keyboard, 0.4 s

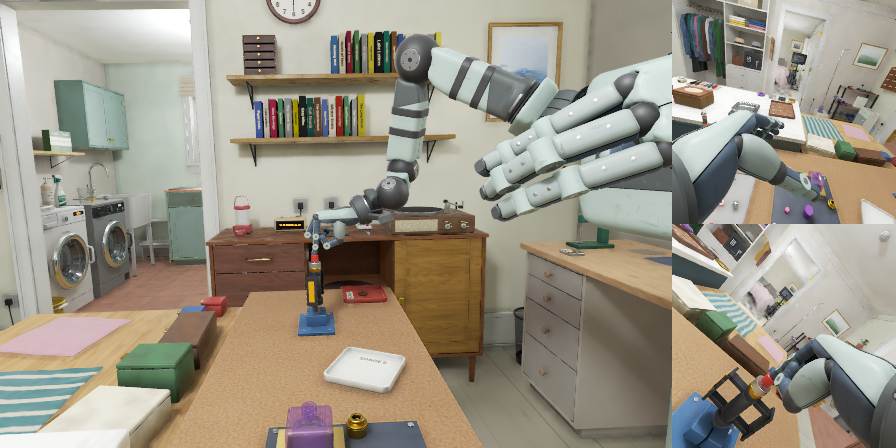R -48 177 838, -45 89 -9, -89 -45 0, 0, tips 18 37 68, 15 38 104, 5 37 62, -9 33 55. L 133 8 255, -42 48 77, 89 4 46, 81, tips 13 10 103, 18 -89 104, 3 -89 105, -11 -90 102. Base. Camera 338, 0 14 99, 100 2 0

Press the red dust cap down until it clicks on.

R> d2 f11 s1 index 0 1 0 L> d1 s1
